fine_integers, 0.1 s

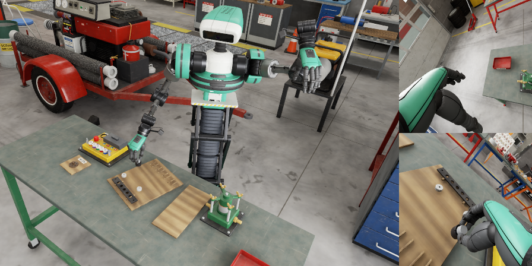R 387 -407 81, 0 0 -100, 83 -55 0, 13, tips 15 33 124, 23 62 125, 6 61 125, -10 40 60, -21 40 54. L 538 288 643, 0 0 -100, -99 -12 0, 96, tips 15 12 123, 21 -106 124, 4 -106 125, -13 -107 122, -28 -104 102. Base. Camera 1637 -149 1103, -83 4 -55, 0 100 7
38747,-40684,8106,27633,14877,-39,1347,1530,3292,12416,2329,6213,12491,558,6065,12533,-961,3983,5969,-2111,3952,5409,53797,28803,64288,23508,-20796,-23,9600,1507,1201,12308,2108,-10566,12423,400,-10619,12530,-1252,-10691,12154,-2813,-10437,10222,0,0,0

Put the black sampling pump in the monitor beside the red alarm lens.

35811,-43872,10876,27635,14895,-46,34,1789,5639,11460,2162,5141,12126,536,4905,11984,-963,4086,5760,-2070,3952,5262,53727,28760,64325,23515,-20799,-12,9600,1507,1201,12308,2108,-10566,12423,400,-10619,12530,-1252,-10691,12154,-2813,-10437,10222,2,2,1
